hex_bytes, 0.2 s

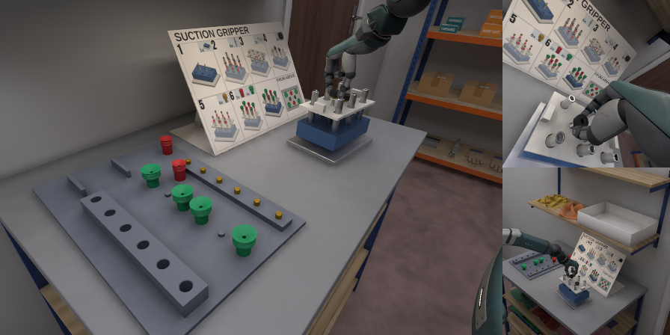R 214 210 691, 0 100 0, -48 0 88, 11, tips 15 28 124, 15 64 125, 6 45 63. Base. Camera 365, 3 54 84, 100 -5 0

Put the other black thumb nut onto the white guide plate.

80180086F800800800FFF80180F7F38037D97E9800800800800800800
